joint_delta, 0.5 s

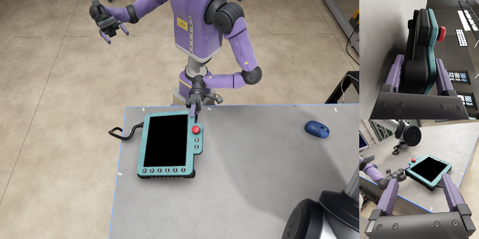R joints 26 42 -1 107 -60 71 -47, 354 -119 333, 20 98 -7, 98 -20 -8, 68. L joints 0 46 -52 117 -57 -89 1, 310 252 106, 81 56 -15, 24 -8 97, 47. Torso joints 457. Camera 795 635 952, -42 -40 -81, -69 72 0

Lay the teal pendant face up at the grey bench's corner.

R501501501501501500502500 L517385455399427435537489 T499
